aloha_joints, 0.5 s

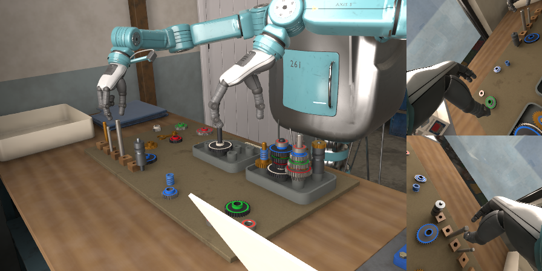R joints 86 43 -71 74 74 -60 7, 658 -267 959, 0 0 -100, 93 38 0, 18, tips 15 24 124, 15 70 126, 7 44 74. L joints 102 42 -88 106 66 -68 51, 557 132 1005, -1 0 -100, -95 32 1, 79, tips 15 1 124, 24 -94 125, 6 -94 125. Torso joints 271. Base. Camera 1048 652 1227, -57 -75 -34, -78 62 -6
[1.786, 0.727, -1.541, 1.855, 1.154, -1.187, 0.886, 0.83, 0.015, 0.001, 0.124, 0.024, -0.094, 0.125, 0.006, -0.094, 0.125, 1.499, 0.757, -1.230, 1.294, 1.288, -1.053, 0.120, 0.19, 0.015, 0.024, 0.124, 0.015, 0.070, 0.126, 0.007, 0.044, 0.074, 0.271, 0.000, 0.000, 0.000]

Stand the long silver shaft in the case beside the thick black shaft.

[1.793, 0.759, -1.526, 1.815, 1.201, -1.170, 0.792, 0.83, 0.015, 0.000, 0.124, 0.024, -0.094, 0.126, 0.006, -0.094, 0.125, 1.499, 0.757, -1.231, 1.294, 1.288, -1.054, 0.120, 0.19, 0.015, 0.023, 0.124, 0.015, 0.070, 0.126, 0.007, 0.044, 0.074, 0.271, 0.000, 0.000, 0.000]
